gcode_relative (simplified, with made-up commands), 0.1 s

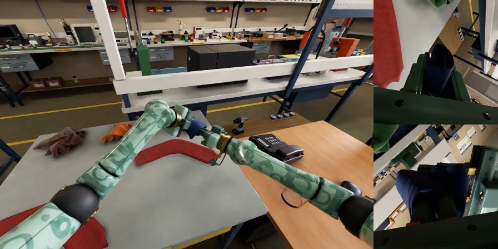R 625 -84 955, 71 71 2, -65 64 41, 11. L 658 -70 946, 54 -54 -64, 45 -46 77, 28. Base. Head -6 38. Camera 179 -9 1320, 78 -8 -61, -10 -99 0

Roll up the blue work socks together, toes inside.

T1 G91 G1 X-0.1 Y0.1 Z0.0 A-2.0 B-2.1 C-0.4 S9.4
T2 G91 G1 X0.0 Y0.0 Z-0.4 A-0.2 B-0.1 C0.1 S22.2
